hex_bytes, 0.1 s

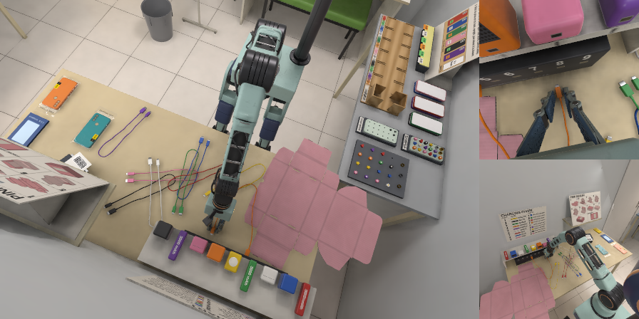R 8 1081 156, -12 94 -32, -95 -1 32, 22. Base. Camera 1105, 9 92 38, 100 -10 0

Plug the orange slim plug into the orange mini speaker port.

800800800800800800FFF800800800
